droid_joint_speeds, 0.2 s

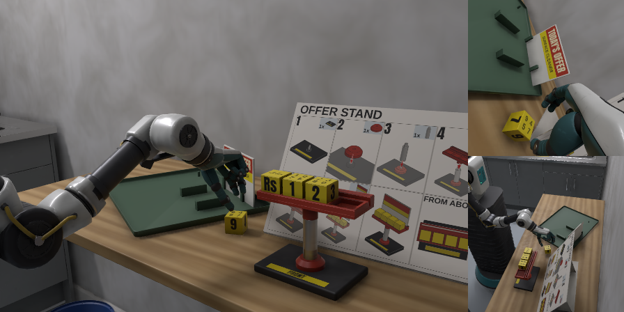R joints 24 3 95 2 -66 -31, 604 -271 80, 30 -32 -90, 90 41 16, 55, tips 15 12 124, 24 82 125, 6 82 125, -10 40 66, -21 39 60. Torso joints 389. Base. Camera -141 -928 424, 73 64 -25, 65 -76 -4

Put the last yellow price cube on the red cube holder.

[-0.01, 0.00, -0.02, 0.00, 0.03, 0.00, 0.42, 0.000, 0.000, 0.000, 0.000, 0.000, 0.000, 0.000, 0.000, 0.000, 0.000, 0.000, 0.000, 0.000, 0.000, 0.000, 0.000, 0.000, 0.000, 0.00]
